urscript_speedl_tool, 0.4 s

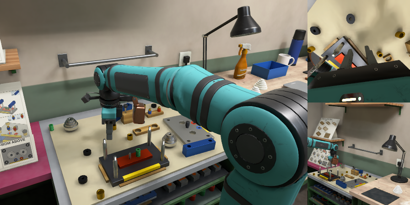R -146 501 721, -5 100 1, -11 -2 99, 37. Camera 601, 2 45 89, 100 -4 0

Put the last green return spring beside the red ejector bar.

speedl(in_tool([0.206, 0.124, 0.017, -0.04, 0.12, 0.29]), a=5)
rq_move(170)
